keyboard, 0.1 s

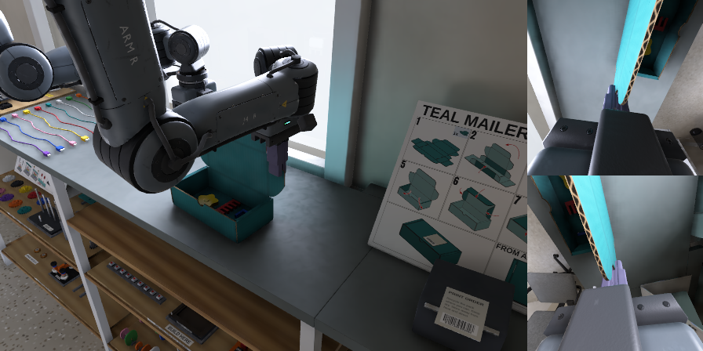R 20 425 731, 0 100 0, 70 0 72, 2. L -161 425 898, 0 100 0, -66 0 -75, 2. Base. Camera 565, -1 52 86, 100 2 0

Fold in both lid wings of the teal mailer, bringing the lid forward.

R> a2 s1 e4 x1 L> a1 s2 q4 x2
